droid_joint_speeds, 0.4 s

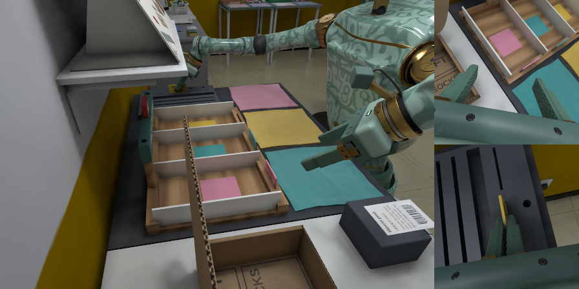R joints 75 49 -51 76 76 -78 46, 715 -402 50, 57 -3 -82, -5 -100 0, 3. L joints 54 80 -13 100 138 -93 -2, 533 404 234, 47 -52 -71, -74 -67 1, 83. Torso joints 189. Base. Camera 800 751 522, -18 -80 -57, -97 23 -1

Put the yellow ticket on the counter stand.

[0.03, 0.01, 0.01, 0.02, 0.03, -0.04, 0.01, 1.00, 0.00, 0.00, 0.00, 0.00, 0.00, 0.00, 0.00, 0.24, 0.000, 0.000, 0.000, 0.000]
